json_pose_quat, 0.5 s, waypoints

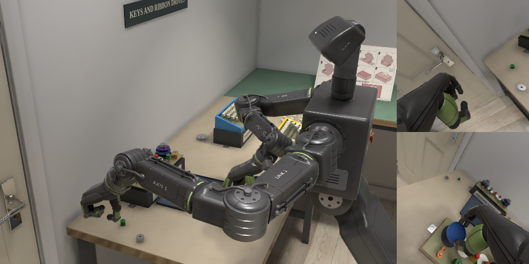R 277 93 910, 0 5 -100, 99 17 0, 36, tips 15 21 124, 24 71 125, 5 72 125, -10 43 56, -22 42 51. L 517 468 1002, 1 -2 -100, -100 -2 -1, 8, tips 17 -30 107, 18 -64 108, 6 -43 74, -10 -40 66, -21 -39 60. Base. Camera -98 1248 1687, 37 -83 -41, -91 -41 0
{"right": {"position": [0.277, 0.093, 0.910], "rotation": [0.016, -0.644, -0.764, -0.017], "gripper": 0.036, "thumb": [0.015, 0.021, 0.124], "index": [0.024, 0.071, 0.125], "middle": [0.005, 0.072, 0.125], "ring": [-0.010, 0.043, 0.056], "little": [-0.022, 0.042, 0.051]}, "left": {"position": [0.517, 0.468, 1.002], "rotation": [0.004, 0.713, -0.701, 0.007], "gripper": 0.008, "thumb": [0.017, -0.030, 0.107], "index": [0.018, -0.064, 0.108], "middle": [0.006, -0.043, 0.074], "ring": [-0.010, -0.040, 0.066], "little": [-0.021, -0.039, 0.060]}, "base": [0.000, 0.000, 0.000]}

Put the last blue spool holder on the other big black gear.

{"right": {"position": [0.277, 0.093, 0.904], "gripper": 0.021, "thumb": [0.017, 0.039, 0.120], "index": [0.023, 0.063, 0.123], "middle": [0.005, 0.064, 0.122]}, "left": {"position": [0.517, 0.468, 1.003], "rotation": [0.006, 0.715, -0.699, 0.005], "gripper": 0.009, "index": [0.017, -0.065, 0.109], "middle": [0.006, -0.044, 0.073], "ring": [-0.010, -0.040, 0.065]}, "base": [0.000, 0.001, 0.000]}
